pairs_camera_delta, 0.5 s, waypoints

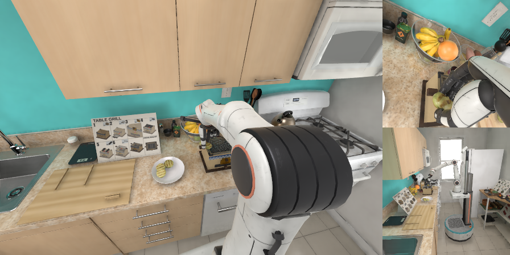R 79 89 821, -1 86 52, 27 -49 83, 29, tips 21 38 177, 33 87 178, 9 89 178, -14 58 89, -30 56 81. Base. Camera 760, 0 -81 -58

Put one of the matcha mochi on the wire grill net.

position x=+74 y=+4 z=+36 rotation rx=+1.0 ry=-7.1 rz=-5.3 grip=-15 thumb thumb_x=+0 thumb_y=+4 thumb_z=+0 index index_x=+0 index_y=-2 index_z=+0 middle middle_x=+0 middle_y=-2 middle_z=-1 ring ring_x=+0 ring_y=-1 ring_z=+1 little little_x=+1 little_y=+0 little_z=+1 | base forward=+0 left=+0 turn_left=+0.0
